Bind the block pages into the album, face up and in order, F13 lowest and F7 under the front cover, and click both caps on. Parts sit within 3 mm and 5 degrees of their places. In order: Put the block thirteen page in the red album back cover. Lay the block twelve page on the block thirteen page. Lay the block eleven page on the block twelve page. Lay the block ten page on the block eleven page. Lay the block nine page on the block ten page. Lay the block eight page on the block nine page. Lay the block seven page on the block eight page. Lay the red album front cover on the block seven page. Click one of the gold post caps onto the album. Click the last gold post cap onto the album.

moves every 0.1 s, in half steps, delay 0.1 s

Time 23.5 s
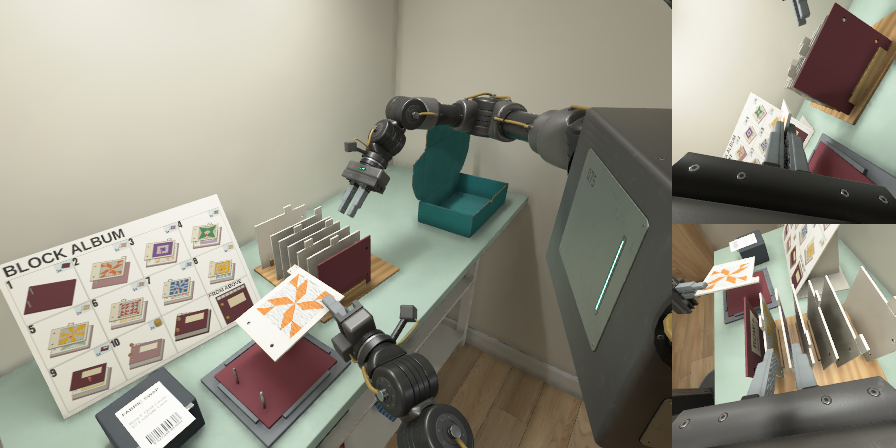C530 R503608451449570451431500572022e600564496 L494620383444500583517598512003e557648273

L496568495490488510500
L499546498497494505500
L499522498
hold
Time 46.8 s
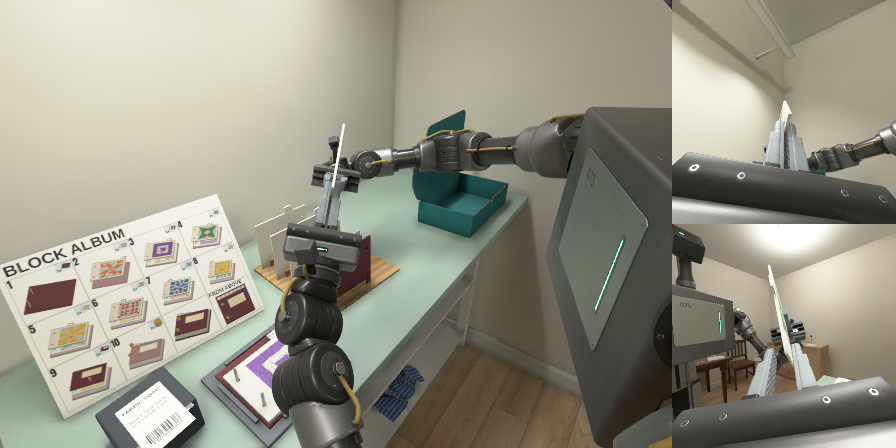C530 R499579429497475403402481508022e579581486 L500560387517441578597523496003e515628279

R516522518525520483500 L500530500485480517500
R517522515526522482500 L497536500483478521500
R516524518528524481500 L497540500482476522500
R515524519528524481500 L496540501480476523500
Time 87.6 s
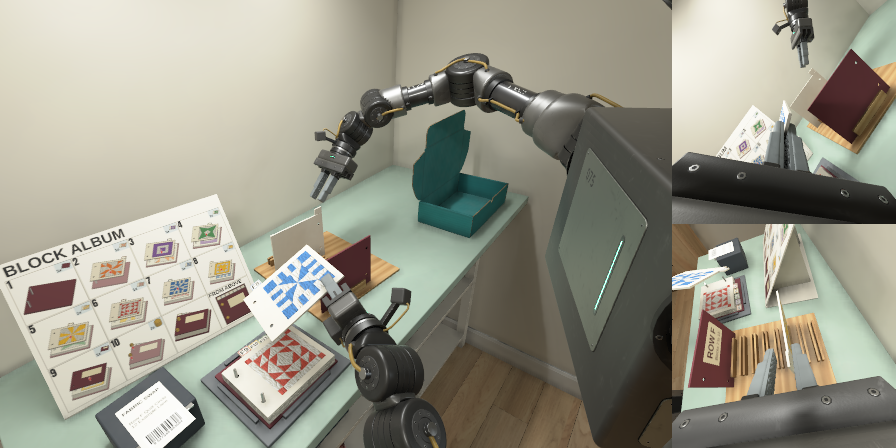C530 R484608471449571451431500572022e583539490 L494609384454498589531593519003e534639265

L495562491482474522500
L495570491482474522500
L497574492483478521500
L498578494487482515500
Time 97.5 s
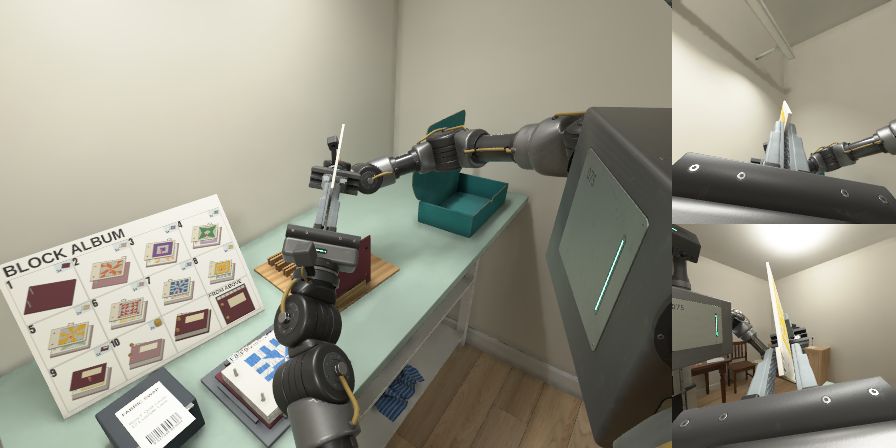C530 R498575419500472404402479506022e574581484 L499560386518439577598521494003e511624276

R506518556502500499500
R514520550508504497500 L500504500497496502500
R525518526514512492500 L500512500493490508500
R537516504520518487500 L500522500490486513500
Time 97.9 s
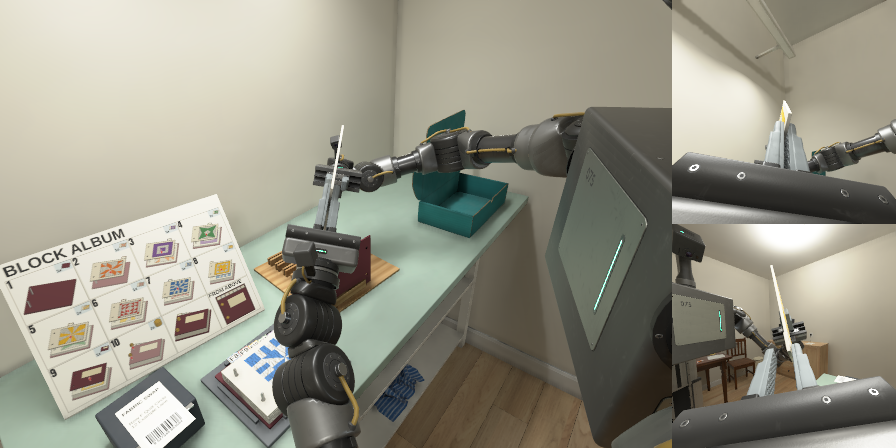C530 R500578429497475403402481508022e576582485 L499561387517440578597522495004e510624276

R546516497525520483500 L497530500486478518500
R547518499526522482500 L494536499482472522500
R543520499528524481500 L492542499479468524500
R538520503528522481500 L490544500479468524500
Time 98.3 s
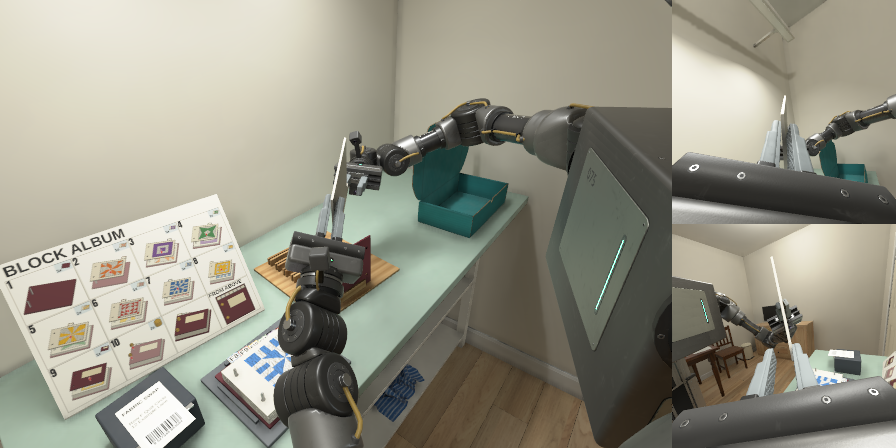C530 R508582428480493402403491521023e590566493 L500567387515449585594534504011e510623271

R535520506528522481500 L487544500479466524500
R532522508528522481500 L487542500479466524500
R529524508528522481500 L489540499481468525500
R525524509530522479500 L492542499481468525500
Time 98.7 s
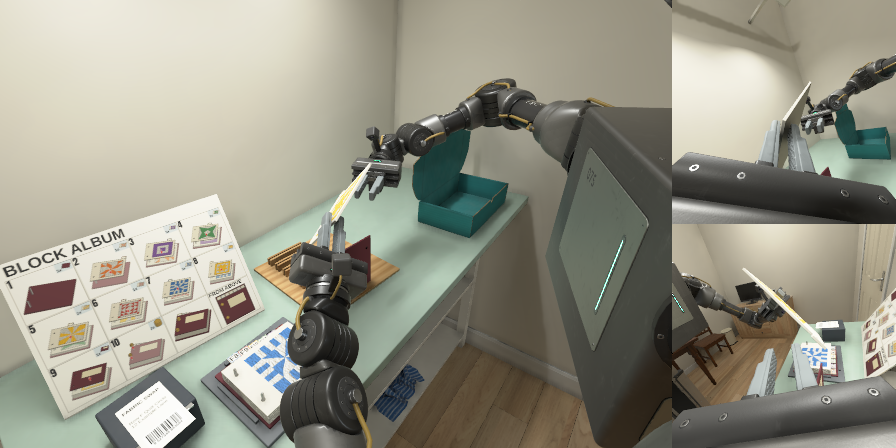C530 R515586430464515408407498536022e605555497 L498576387505464593585550515005e510622265

R519522511530522479500 L496544498480470523500
R514520515528522481500 L495544497482472522500
R510520515528522481500 L493544498482474522500
R506520518528522481500 L494546499482476522500
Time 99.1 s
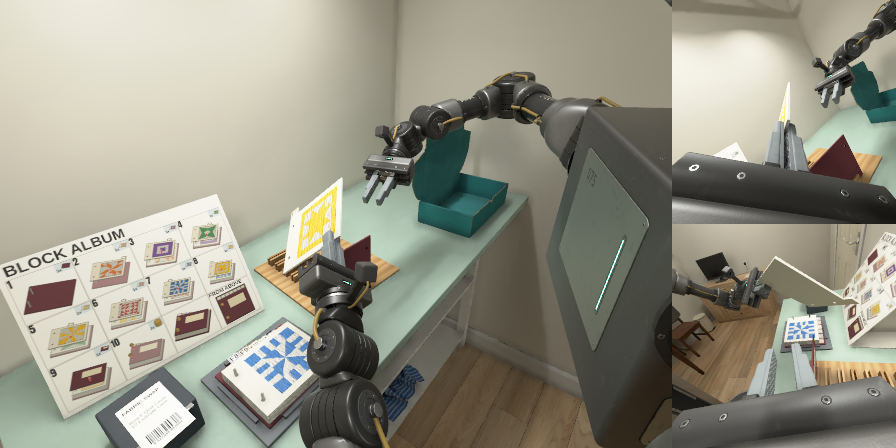C530 R519591433454538420414502551022e615551497 L497585387490476597571566523003e512624261

R502520519528522481500 L495546497482476522500
R498524520528522481500e492478499 L495546497482474522500
R493528521526522482500e479470496 L495548497482474522500
R488538517523520484500e469476496 L493548495482476522500
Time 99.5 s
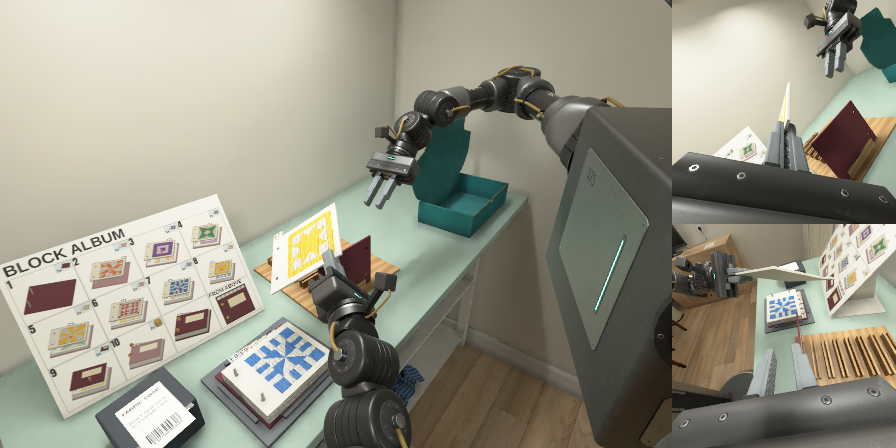C530 R519596437449559438424502564022e616547497 L496594386476487596555580525003e517627260

R485552510520516487500e464488500 L495550494482476522500
R486554501513510490500 L493552495483474521500
R490542497506506495500 L493554495483474521500
R496524498 L495554494482474522500
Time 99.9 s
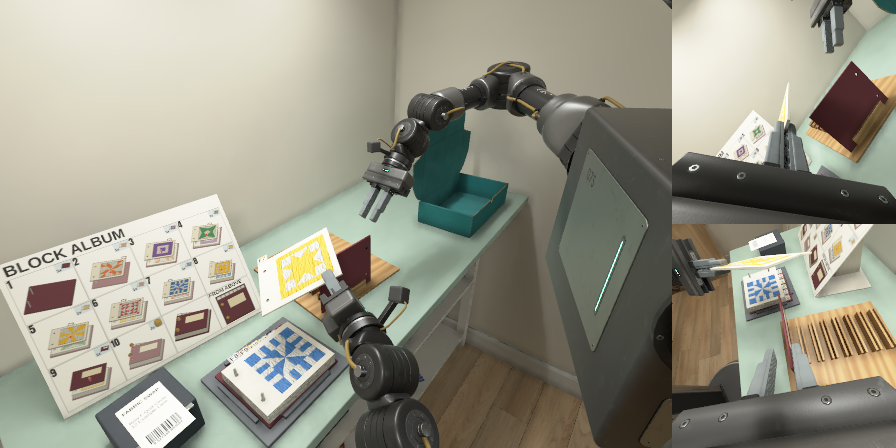C530 R516606438449570450430500572022e609544496 L495605385461494592537590522003e526634262

L497554492482474522500
L497560492482474522500e567532521
L497570492482476522500e569528520
L495576494483478521500e566524517
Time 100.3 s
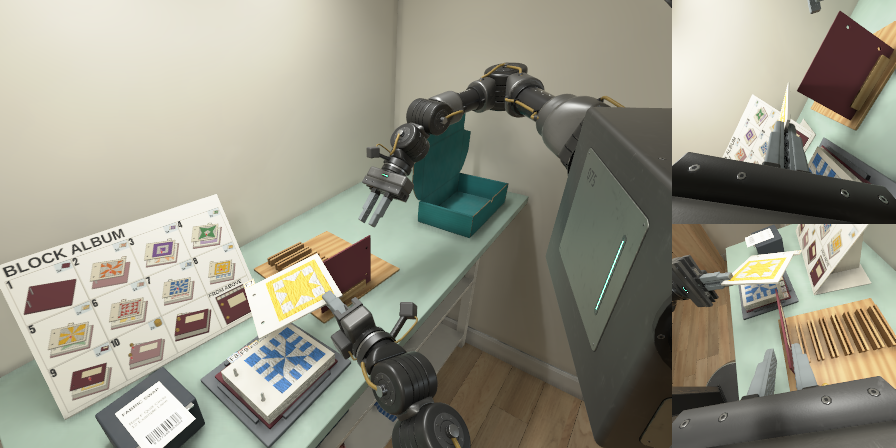C530 R516608438449570451431500572022e608545496 L494620383444499583517598513003e543643267

L495578494487482515500e555520512
L498570494489488509500e538512506
L500546497497494505500e521506501
R499500498 L500524500
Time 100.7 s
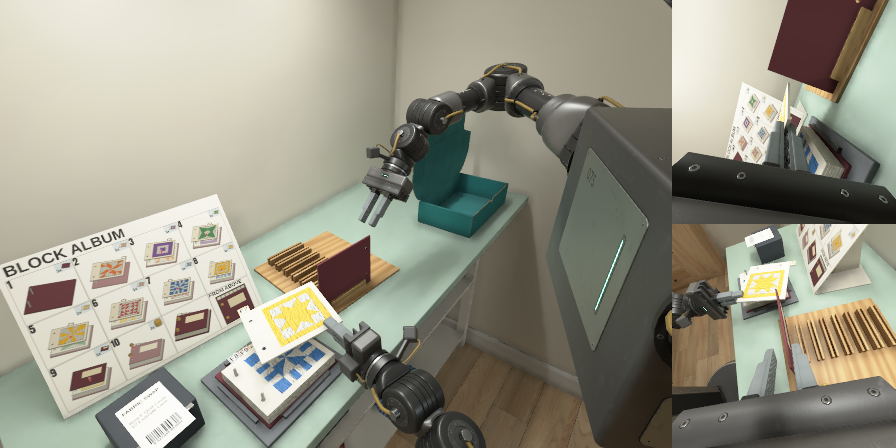C530 R516608438449570451431500572022e608545496 L493633382436499577507599507003e552646268

hold
hold
hold
hold
L499498506
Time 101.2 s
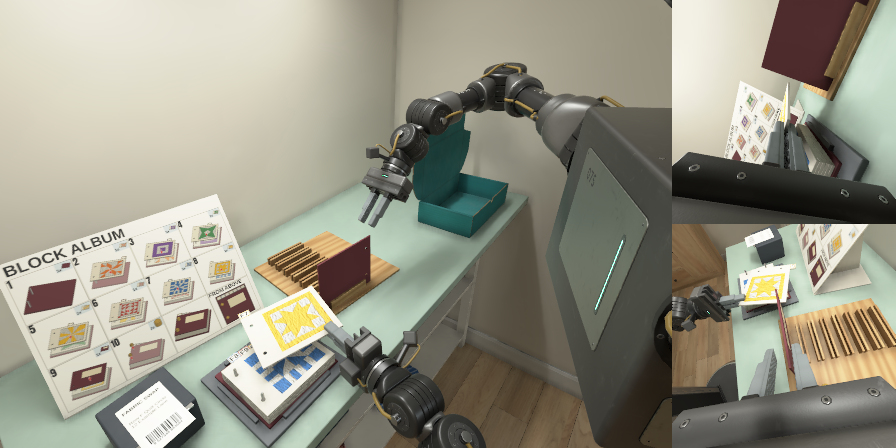C530 R516608438449570451431500572022e608545496 L493634382436499577507599508003e552646268

L500498516500498500500
L498496530
L497496538497498500500
L497496532497498500500
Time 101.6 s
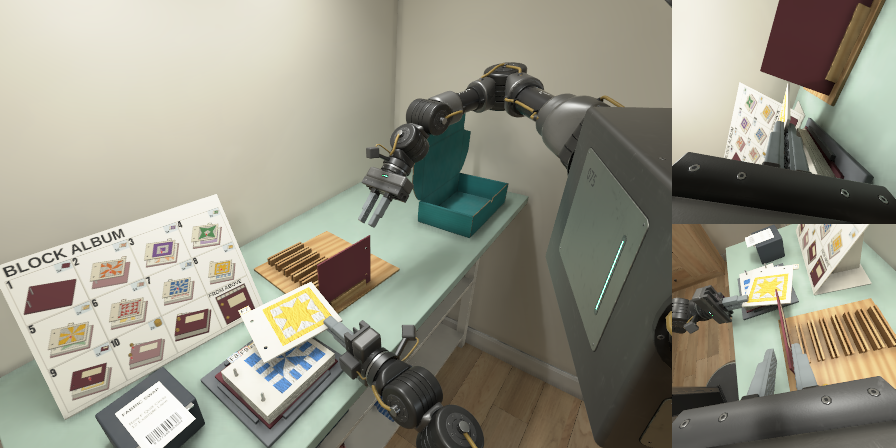C530 R516608438449570451431500572022e608545496 L493634388435499576507599507003e552646274

L499496524
hold
hold
hold
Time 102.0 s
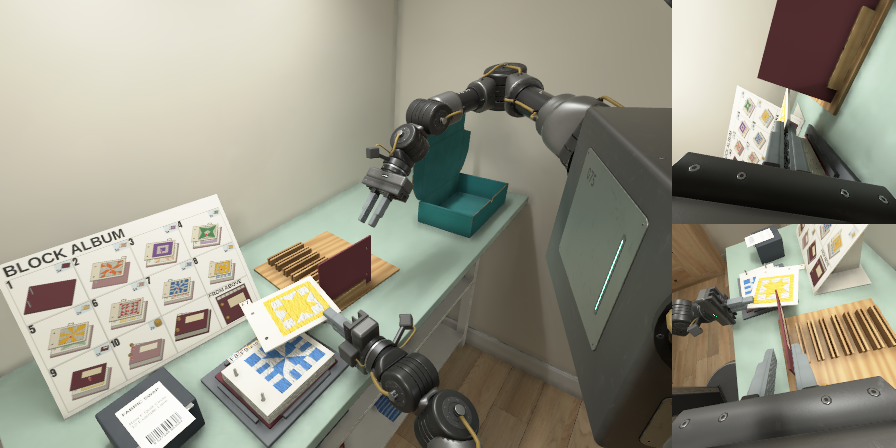C530 R516608438449570451431500572022e608545496 L492633391435500576507600507003e552646278

hold
L497500515500498500500
L495498532
L492498542
L495498539502498499500
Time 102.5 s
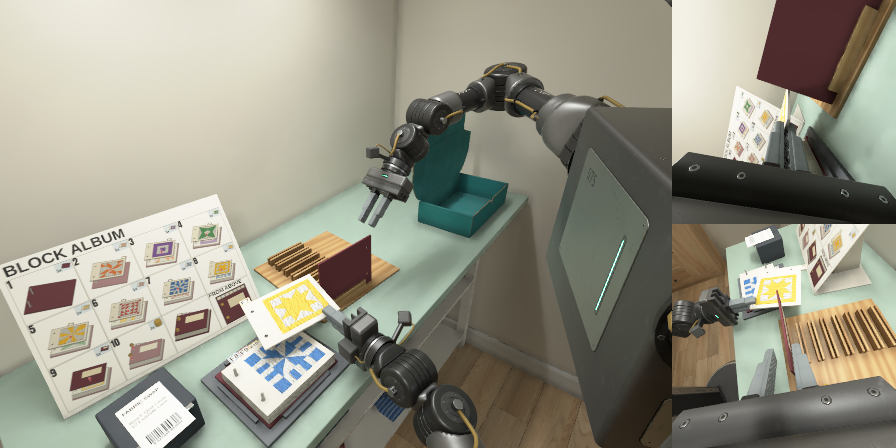C530 R516608438449570451431500572022e608545496 L492633395434500575507600507003e552646284

L496498524
L499498508500500500500
hold
hold
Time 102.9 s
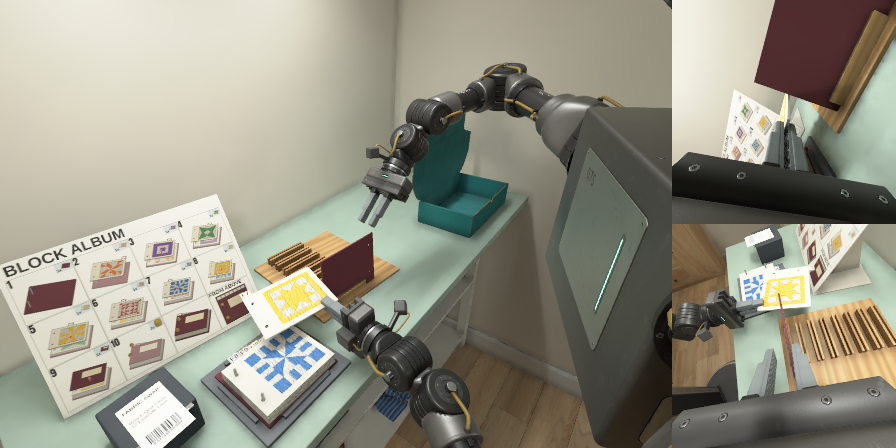C530 R516608438449570451431500572022e608545496 L491633399434500575508599507003e552646287

hold
L501500494500498500500
L503502488500494500500
L504502476500488500500
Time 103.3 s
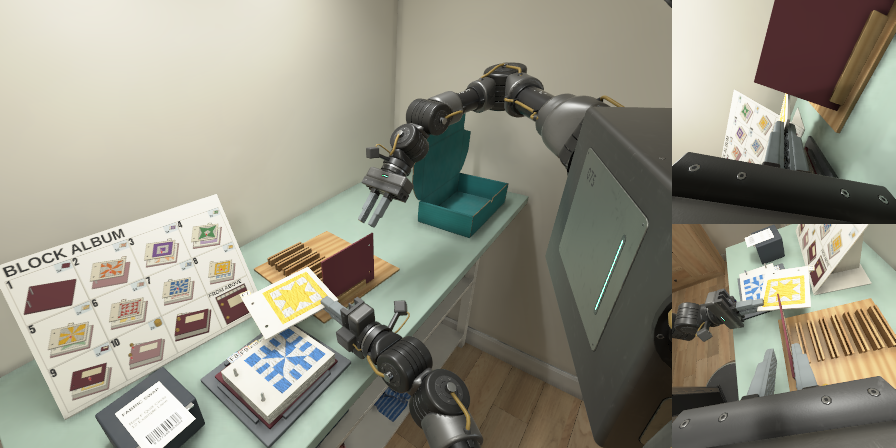C530 R516608438449570451431500572022e608545496 L491633399433500575508599507003e552646287

L505502468500484500500
L506502462499482498500
L506502459499480498500
L508502458499480498500
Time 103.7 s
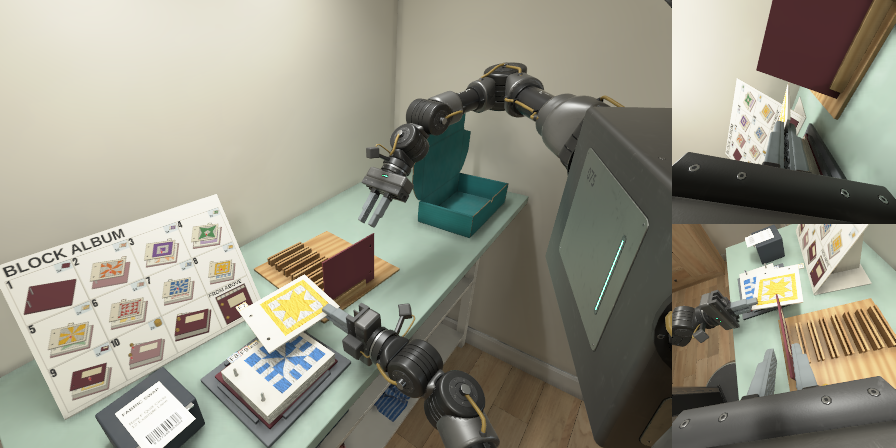C530 R516608438449570451431500572022e608545496 L492633393426501568508599507003e559647287

L508504458499480498500
L506502459499480498500
L506502465500482500500
L505502473500486500500
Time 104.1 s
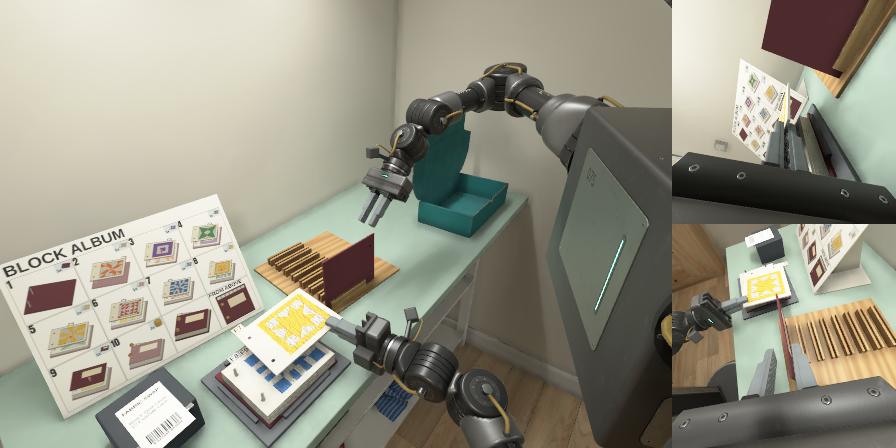C530 R516608438449570451431500572022e608545496 L494634383417503555508599507003e570649288

L504502482500492500500
L501500492500496500500
hold
hold
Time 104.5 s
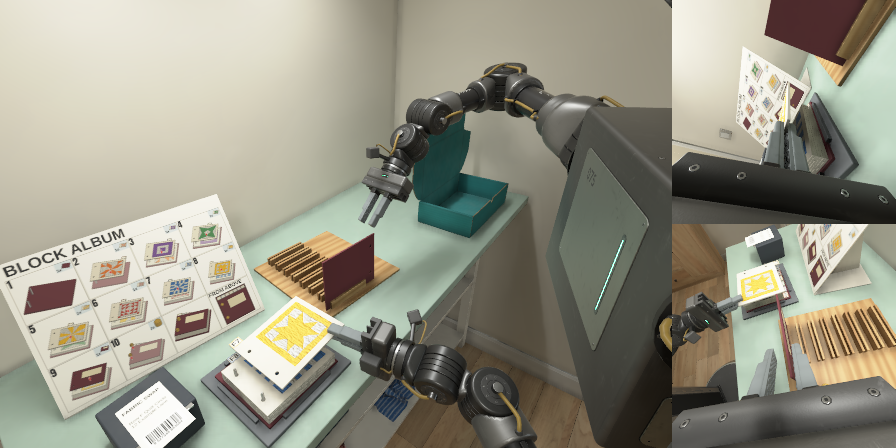C530 R516608438449570451431500572022e608545496 L494634380414502551507599508003e572649288

hold
R500506500 L495500494
R499514498 L489500486
R498528497 L479500473
R498540497 L474500467498500501500
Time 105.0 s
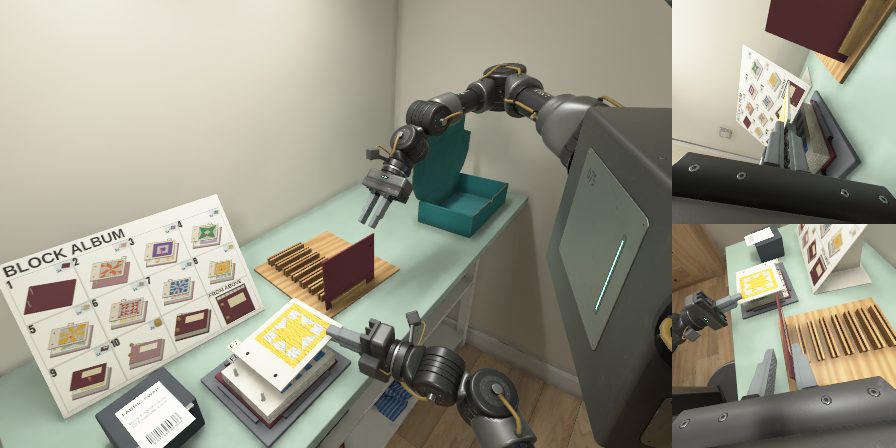C530 R516609438449570451431500572022e607545497 L493634379414503551507599508003e571649287

R498548497 L478500472
R498550497 L485502481
R498550497 L493506491
R498546497 L498510497
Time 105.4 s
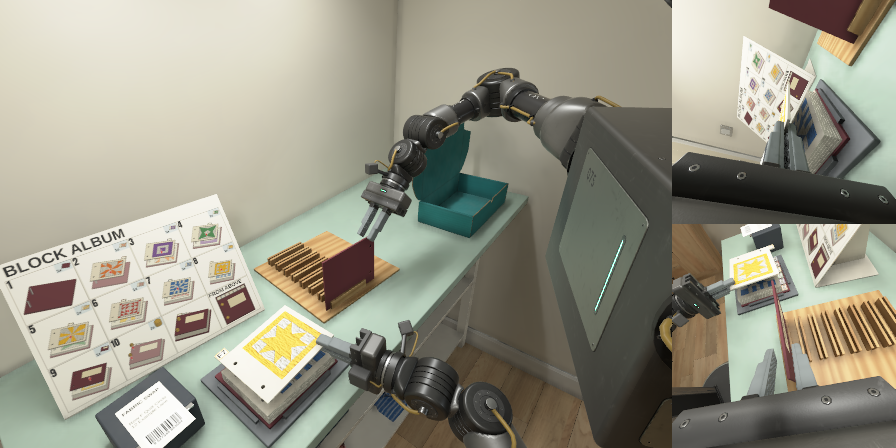C530 R515620437449571451431500572022e604550496 L489635373414503551507600507003e568649281

R499534498 L500514500
R499520498 L500516500502500499500
R500510500 L500514500503500498500
L500510500505500496500
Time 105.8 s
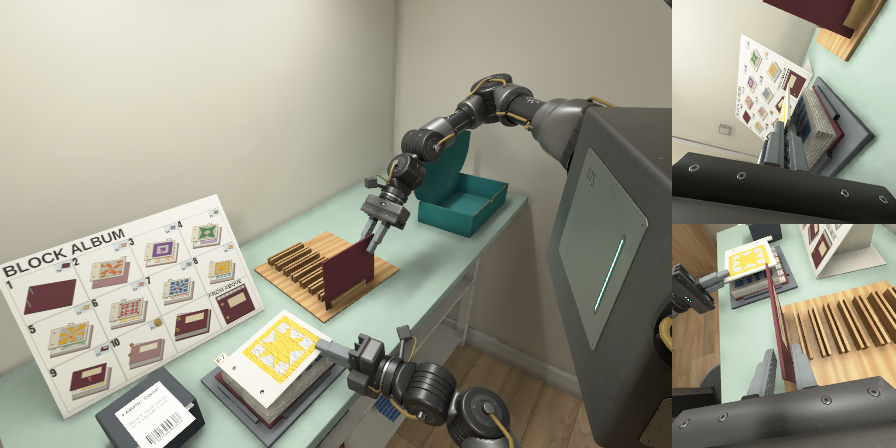C530 R514626437449571451431500572022e602552496 L488637373414502551507599507003e568649281

hold
hold
hold
R499498498500500500478 L502500499500502500511
hold
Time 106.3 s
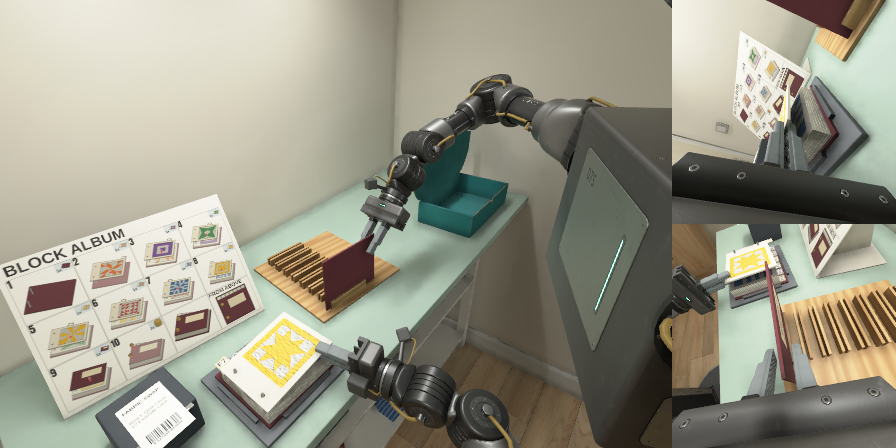C530 R514627437449570451431500572022e602552496 L488639373414503551509599509003e568649280

hold
hold
hold
hold
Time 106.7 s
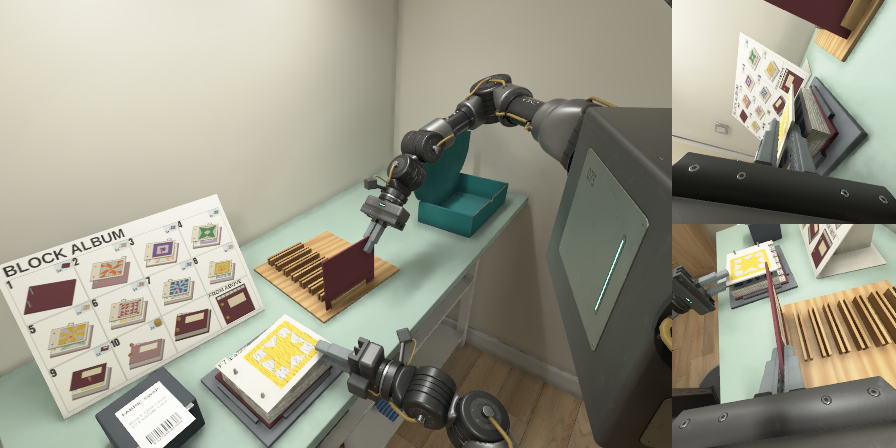C530 R514626437449570451431500572004e602552496 L489639373414503551509599509014e568649280

R500496500 L503500498
R500488500 L508498494
R502470499 L520498487
R503448500 L534498481e521502481
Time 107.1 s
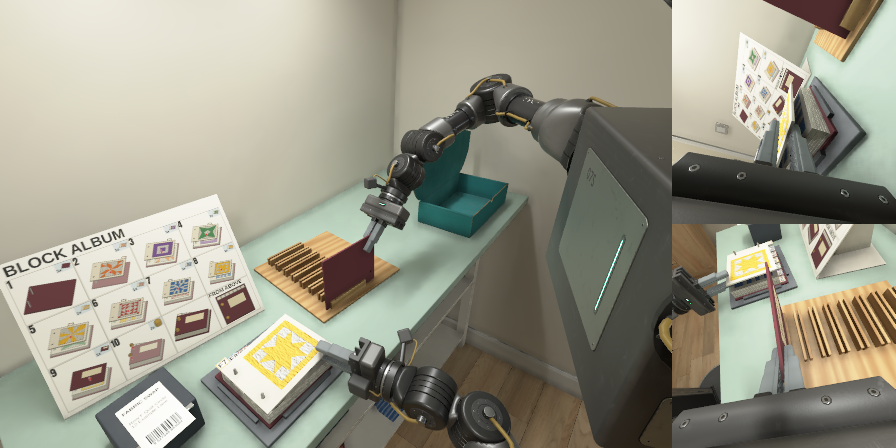C530 R514626437449571451431500572004e602552496 L489639373414503551509599509014e569649279

R505428503e521468501 L540498476e526500477
R507410505e526462500 L537496476e526500477
R509396505e530462499 L529488485503504498500
R511390507e529466498 L513474495509510493500
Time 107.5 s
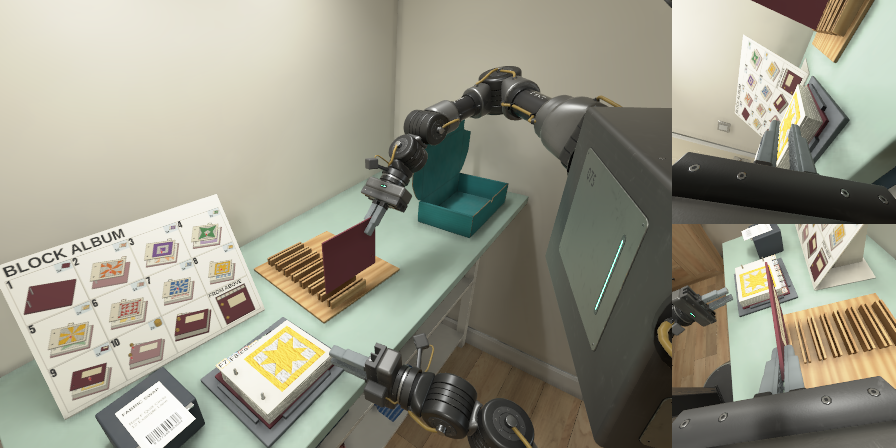C530 R515612438448570451431500573004e606546496 L497638368414503551509599509014e574649275

R508390504498498501500e526468497 L502458503514518489500
R505392491494494505500e519472495 L496446508518524484500
R499406473489488509500 L495440509519526482500
R491434453481484512500 L496440511522528483500
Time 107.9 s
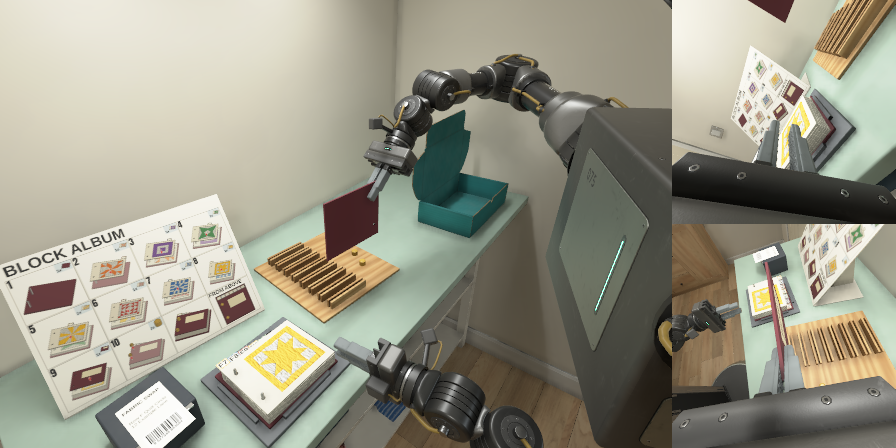C530 R517586437448568448429500571004e612539496 L498629369422505563520596518014e565648268

R483462442475480517500 L496442511522530483500
R478482443472478519500 L496446511522530483500
R478490446472476519500 L497446510522528483510
R479494450472476519500 L499448508522530483500
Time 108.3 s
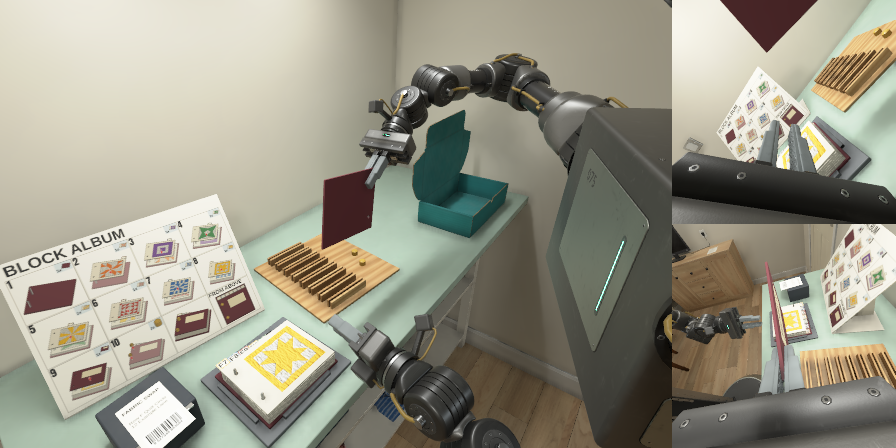C530 R514579427450554433421502561004e610541496 L497618371435503576534590526014e552645261

R479494458472478519500 L499450508522530483500
R480494465472478519500 L498450507522530483500
R481494472472478519500 L501450507522530483500
R480494478472478519500 L501452507522530483500
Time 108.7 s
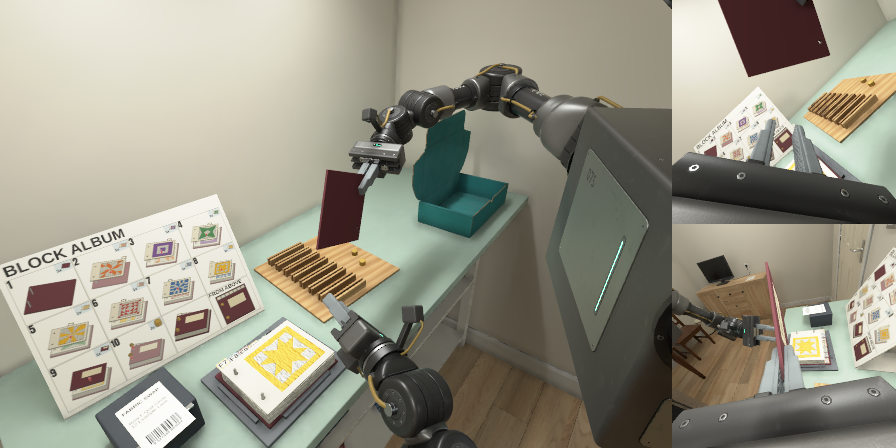C530 R509578417458530414410501544004e601548496 L497606373454496589553579531024e529633250

R481494482474478518500e451528493 L501454507522530483500
R482494486474478518500e451532490 L499454506524530481500
R481492492472478519500e447538488 L500454503524530481500
R481492495472478519500e446548486 L502456503522528483500
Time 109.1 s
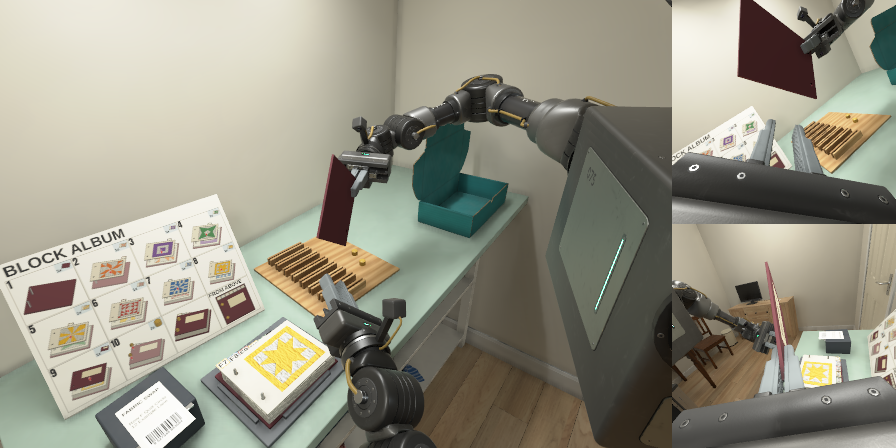C530 R506576414469511406405497531004e593552495 L497598374470487595567567531024e521626247

R480492500474478518500 L500456503522528483500
R481494505474478518500 L501456504522530483500
R482494509474478518500 L500456503522530483500
R484494512474480518500 L501458502522528483500
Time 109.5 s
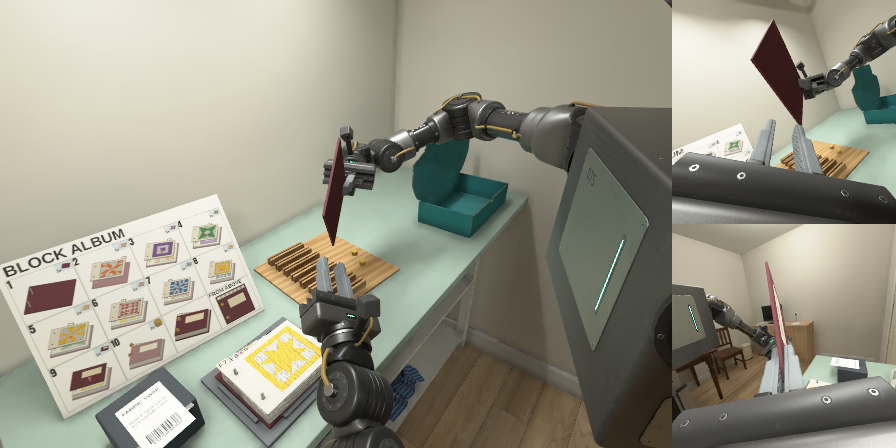C530 R502575414485489402402488517004e582563491 L497589375487474596581553525024e515621247

R487496513478484514500 L500458500522528483500
R490498510485488510500 L500458500522528483500e484492518
R494498505489492506500 L502460499522528483500
R498498501 L502460499522528483500
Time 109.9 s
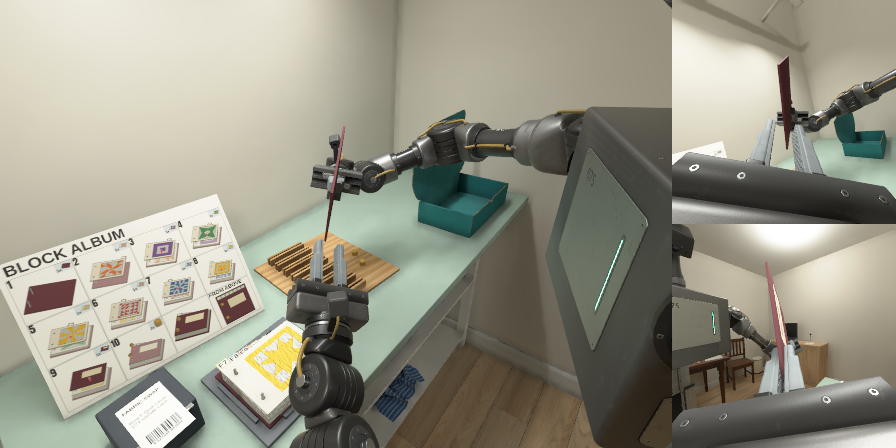C530 R499574417500473404402479506004e572579483 L497579375504458591592537513024e511619251

L502460499522528483500
L500462500520526484500
L500470500517522486500
L499480498513516490500
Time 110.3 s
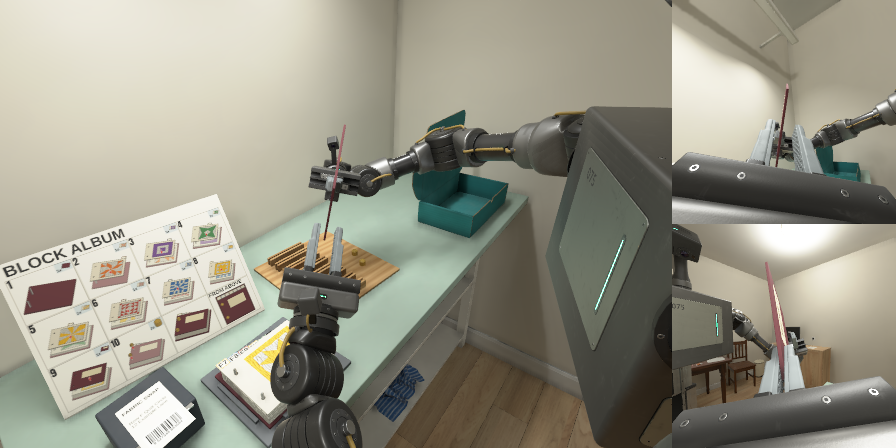C530 R499574417500472404403479506004e572579483 L497571375515444581597525499024e510620258

L499488498508510494500
hold
L502498499
hold
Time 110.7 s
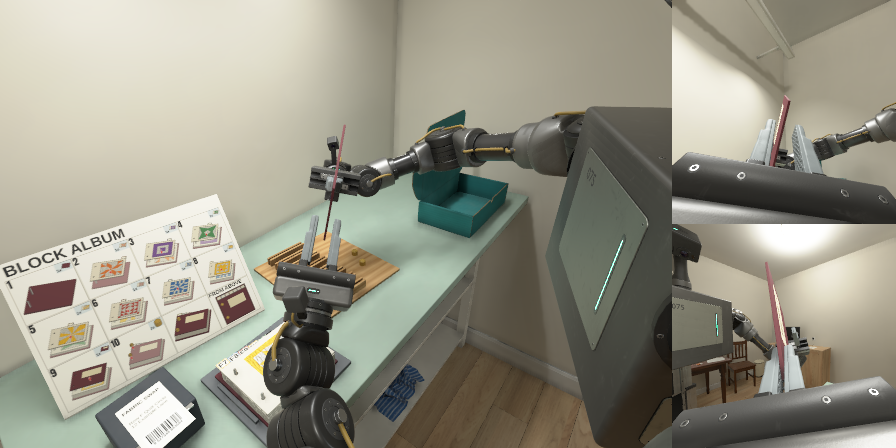C530 R498574417500472404402479506004e572579483 L497569375518440578598521494024e510621260

hold
L501496507
L504490515
L507480528
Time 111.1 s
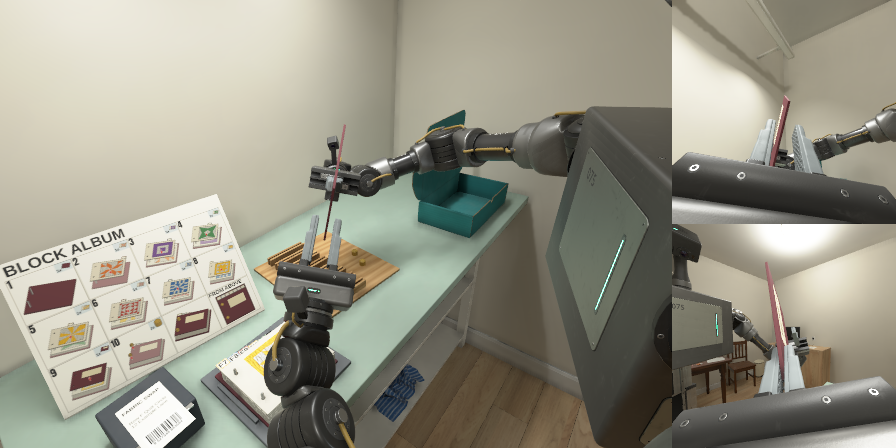C530 R498574417500472404402479506004e572579483 L497569375518440578598521494024e510621260

L510472538
L509470544501500502500
L509472541
L506478531
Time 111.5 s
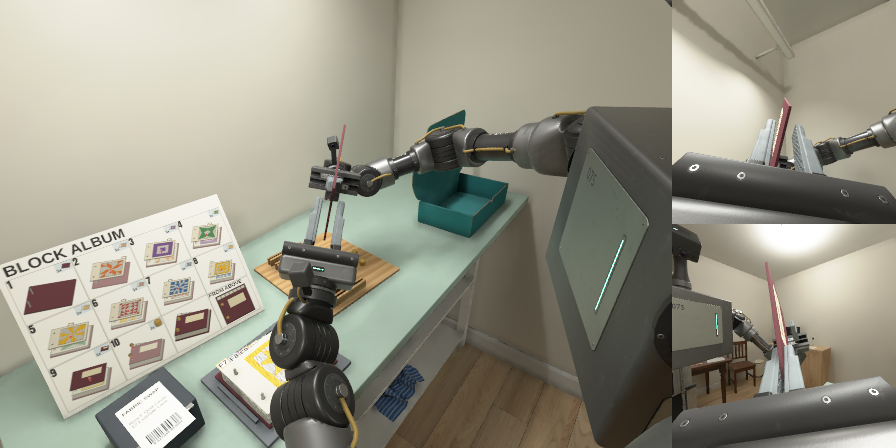C530 R499574417500472404402479506004e572579483 L499563383518439577597522494024e507620270

L505486516
L502494506
hold
hold
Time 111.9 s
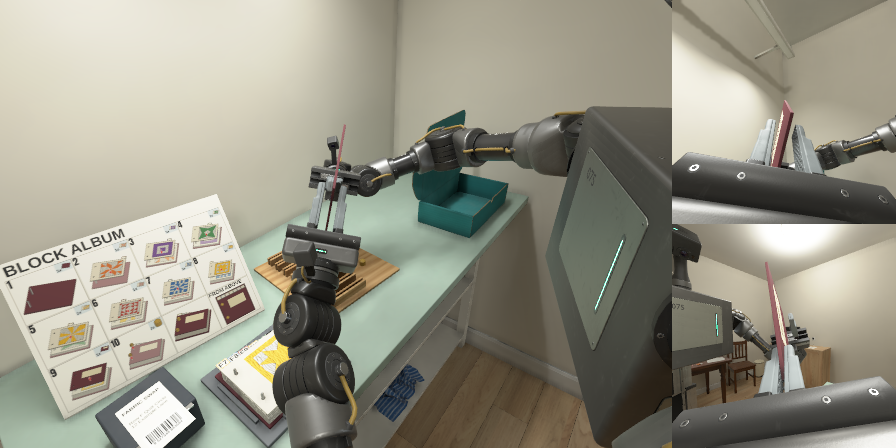C530 R499574417500472404402479506004e572579483 L500560387518439577597522494024e506620273

L500498500502500499476
hold
hold
hold
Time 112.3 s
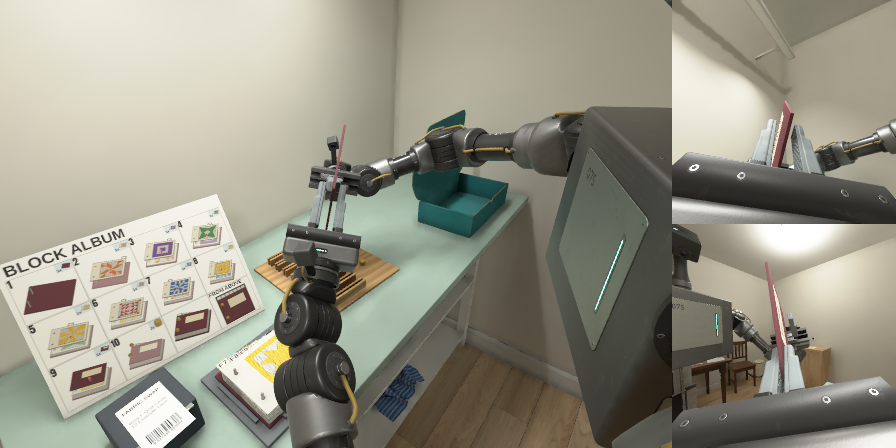C530 R498574417500472404402479506004e572579483 L500560387518439577598521494008e506620273

hold
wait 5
R502498499500498500518
hold
hold
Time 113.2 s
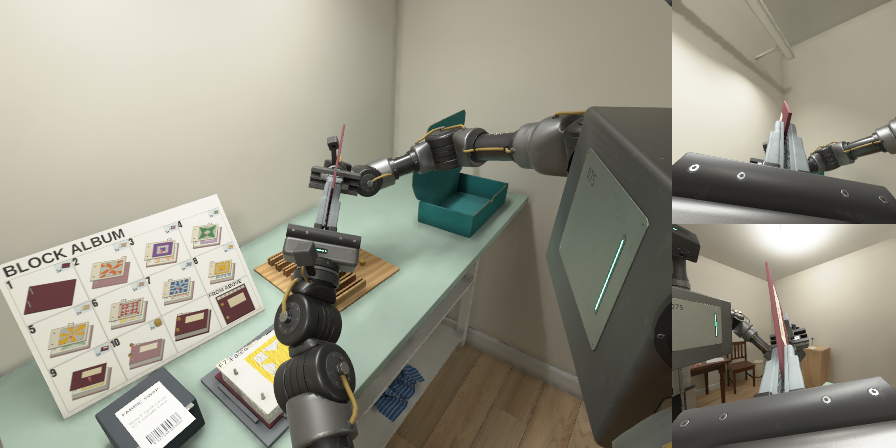C530 R498574417500472404402479506009e572579483 L500560387518439577598521494004e506620273

R500500500500500500500
hold
hold
R501502507
R501508524
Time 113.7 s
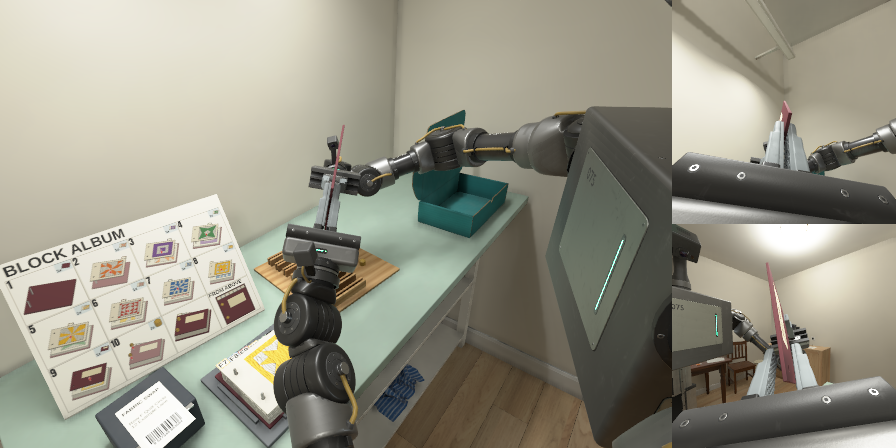C530 R498574417500472404402479506022e572579483 L500560387518439577598521494004e506620273

R501514543
R499518557502502499500 L500500500500498500500
R497518551503508495500 L500506500498496504500
R495514529504516489500 L500512500493492508500
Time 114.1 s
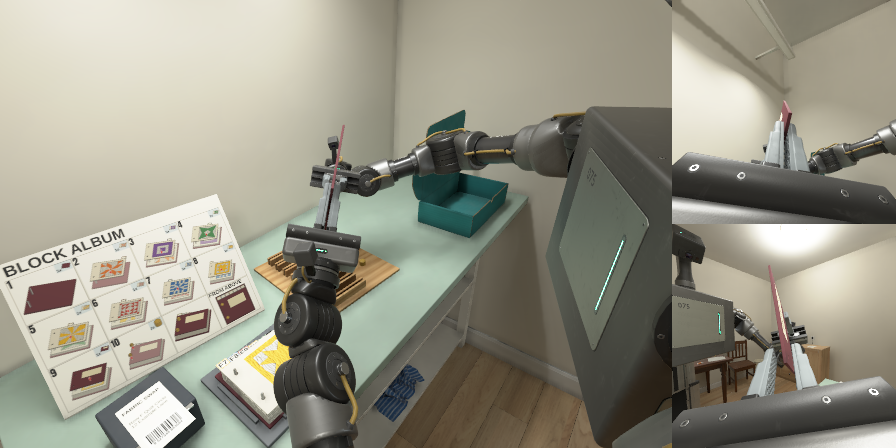C530 R498577427499472404402480507022e575582483 L499560387517439577598522495004e506620272

R496512511506522485500 L500520500490486513500
R494512502508528481500 L500528500486480518500
R494516505510530480500 L499536498483478521500
R495520507511532479500 L497538500482476522500
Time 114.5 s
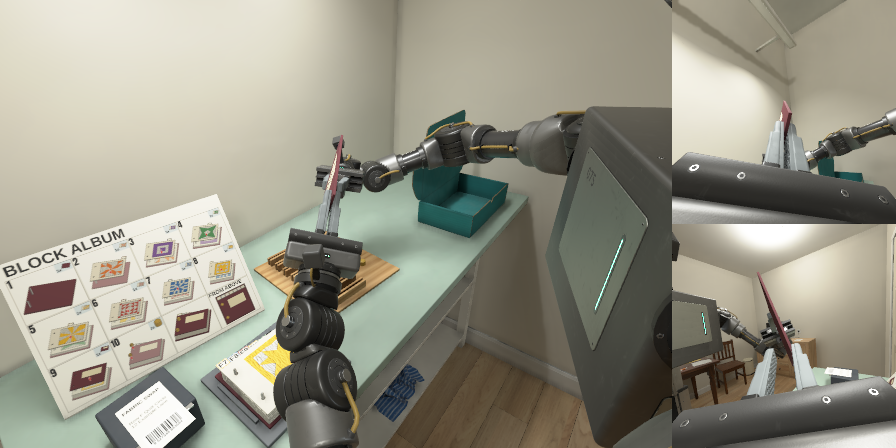C530 R497580429480478405403490523022e583574489 L499565387514447584595532504004e505618267

R496522508511532479500 L496540501482474522500
R497524510510532477500 L497540500482476522500
R498526514510532477500 L497540500482476522500
R500526516511532479500 L497540500482476522500e498494478
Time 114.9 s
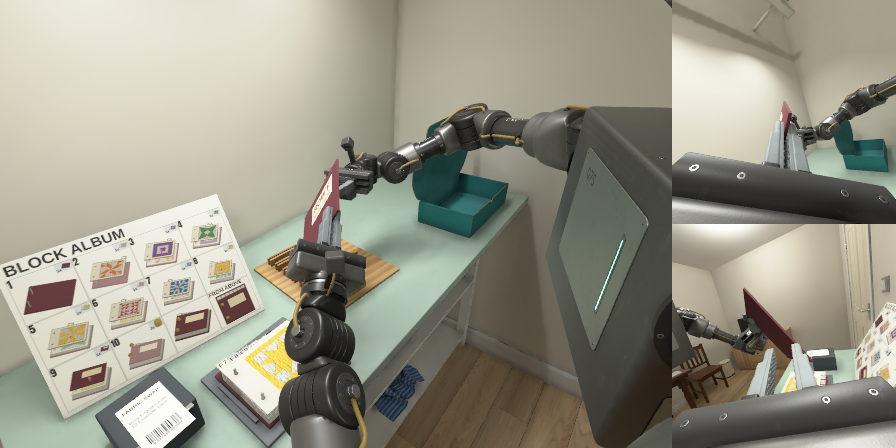C530 R496584431459488410409501541022e591568493 L498573387507459591588545513004e505617263

R500526516511530479500 L497542500483476521500
R501528517511530479500 L494542499482474522500
R503528520511532479518 L495544497482474522500
R504530522511532479500 L495542497482476522500
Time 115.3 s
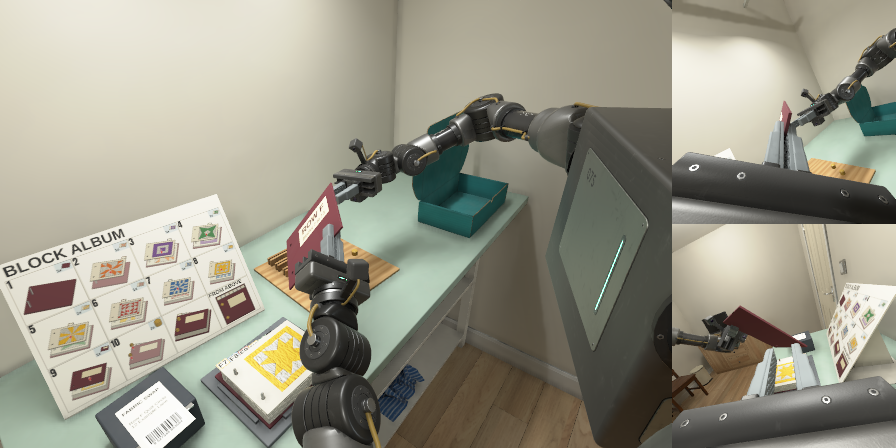C530 R496590434439503421422511561022e601563496 L498582387495472596576561521004e506617259

R507532522510532477500 L496544498483476521500
R507534525510532477500 L496546498482476522500
R509536528510532477500 L495546497482476522500
R509536528511530479500 L493546495482476522500
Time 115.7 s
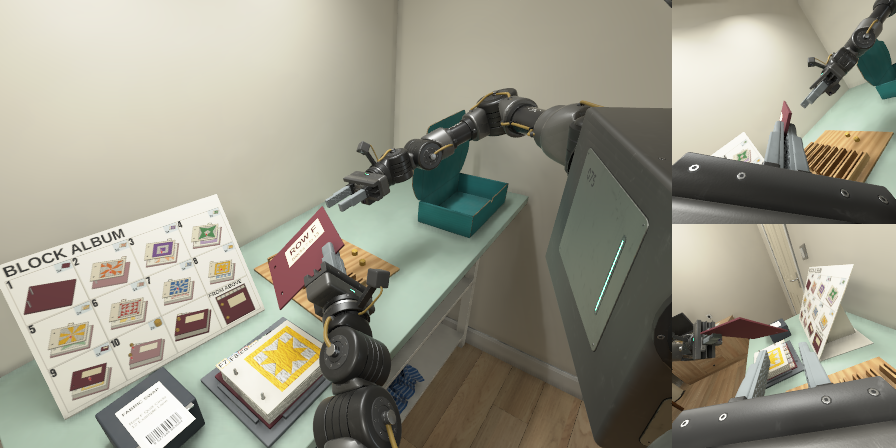C530 R497598440422521440443517580040e610560497 L496592386480485597559577525004e511622258

R511538530511530479500 L495550497482474522500
R513538533510532477500 L496550495482474522500
R514540534510532477500 L495550494483476521500
R517540535511532479500 L493550495483476521500e548538516
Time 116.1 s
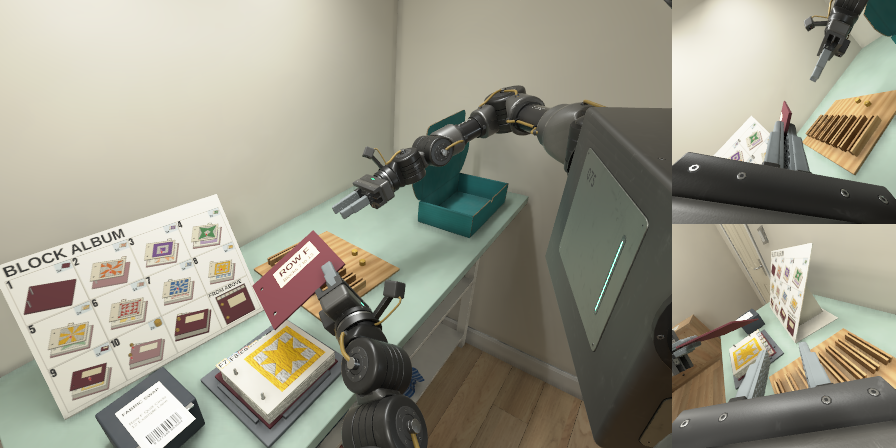C530 R500606447416538461465518592040e614559497 L495603385465493593542588523004e519629260

R517542535511530479500 L493554495482474522500e553540519
R520544538508530478500 L495556494483474524500
R521546540508532478500e490492500 L495562491482474522500
R522546541511532479500e483488501 L495568491482476522500
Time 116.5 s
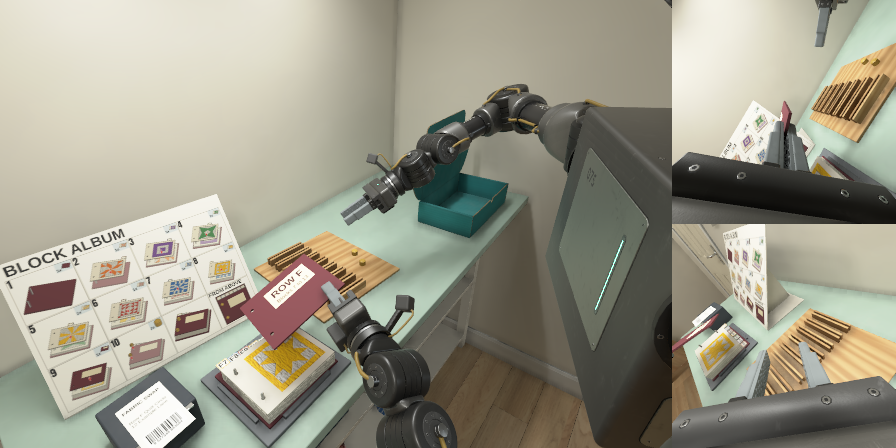C530 R504615455417553483489515598040e614558497 L494614384449497586523596517004e531637264

R522546541511532479500e477492500 L497574492485478520500
R525548544510532477500 L495578494487482515500
R526556546510530477500 L496570495490488510500
R526566543510530480500 L499546498497494505500
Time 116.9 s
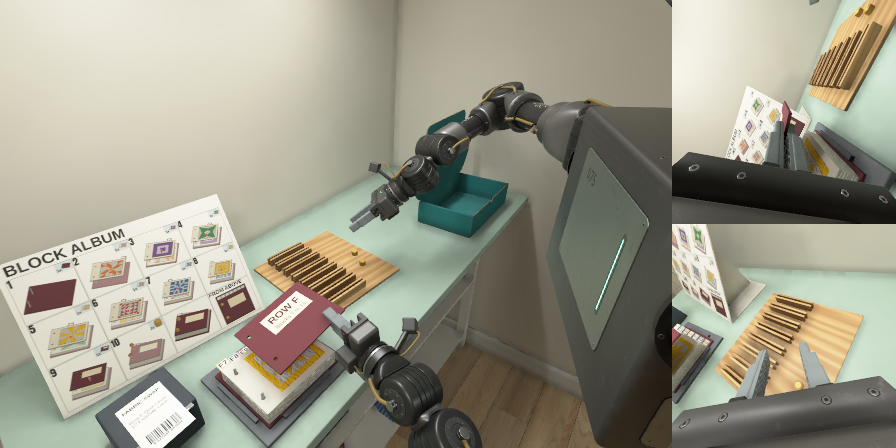C530 R509625464425565506514508599040e609557497 L493630383437499578509599508004e542643267

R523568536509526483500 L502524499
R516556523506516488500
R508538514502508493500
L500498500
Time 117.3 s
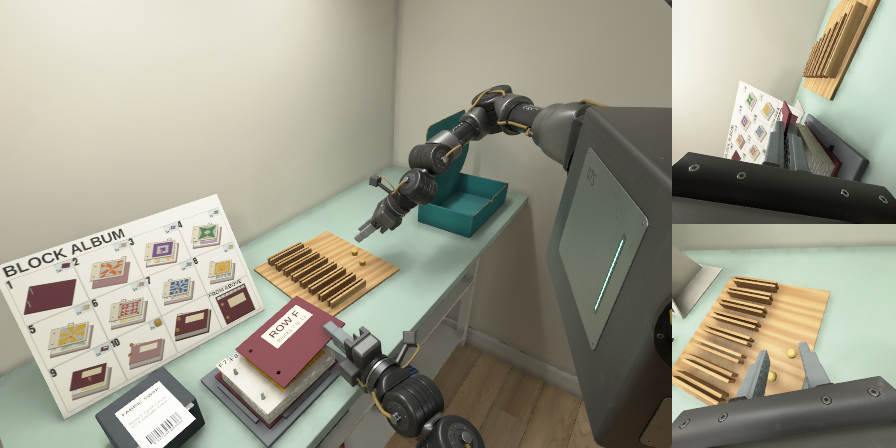C530 R512636470433572519529501596040e604560496 L493634382436499577508599508004e544643267

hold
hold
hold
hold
